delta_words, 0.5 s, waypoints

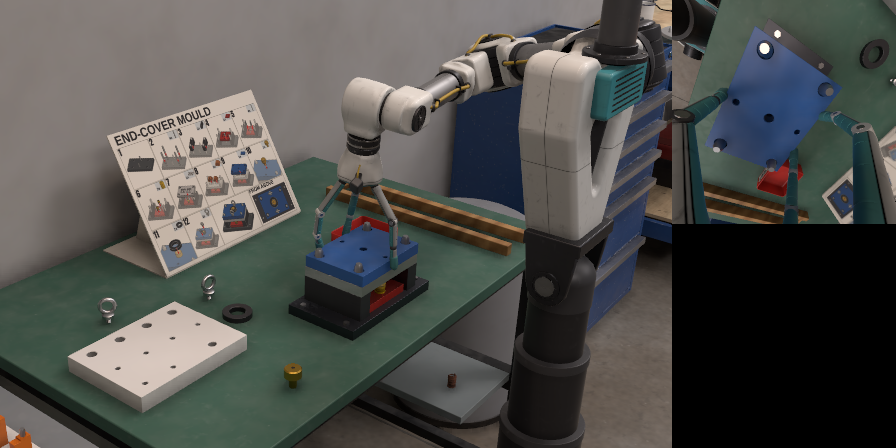R 51 775 1576, -6 99 9, -80 -10 59, 126, tips 0 -94 197, 37 44 204, -38 42 204. Base. Camera 1735, 1 42 91, 100 -3 0

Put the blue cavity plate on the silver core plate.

R right 1 tipaway 0 open 6t500496500i503502501m497502501 B500499500
